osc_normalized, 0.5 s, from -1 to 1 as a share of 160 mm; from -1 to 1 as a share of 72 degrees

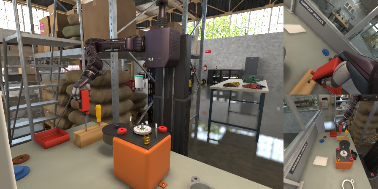R 490 -195 243, 0 0 -100, 100 0 0, 36, tips 12 11 105, 18 60 106, 3 60 105, -11 59 103, -23 54 92. Base. Camera 909 504 409, -78 -60 -18, -61 79 0

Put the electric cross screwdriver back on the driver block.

[0.018, 0.016, 0.009, 0.000, 0.000, 0.000, 0.48, 0.004, 0.006, -0.001, 0.000, 0.000, 0.000, 0.000, 0.000, 0.000, 0.000, 0.000, 0.000, 0.000, 0.000, 0.000, 0.000, 0.000, 0.000]
